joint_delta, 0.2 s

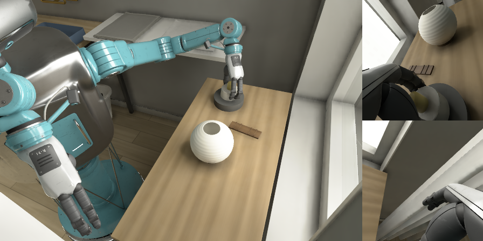R joints 112 1 -66 99 59 -115 84, 505 47 236, 0 0 -100, 100 0 0, 96, tips 15 -12 123, 21 106 124, 4 106 125. L joints -32 51 79 90 98 -94 -48, 268 619 57, -5 -11 -99, -96 29 2, 56, tips 15 -10 124, 24 -80 125, 6 -82 125. Torso joints 141. Base. Camera 798 122 640, -62 32 -71, 53 84 -9

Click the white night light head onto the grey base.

R502495498491499502497500 L508488469490490519480485t504452485i497524495m500523494 T499 B500500500
